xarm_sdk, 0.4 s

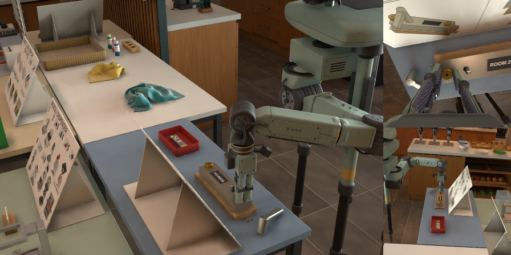R 550 253 867, 0 0 -100, -2 -100 0, 25. Base. Camera 951 1171 1621, -24 -85 -47, -95 29 -4
arm.set_servo_cartesian([550.2, 252.7, 867.1, -180.0, -0.2, -1.2])
arm.set_gripper_position(178)
base.move(0.0, 0.0, 0.0)

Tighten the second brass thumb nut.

arm.set_servo_cartesian([549.8, 252.8, 865.8, -179.9, 0.2, 3.6])
arm.set_gripper_position(234)
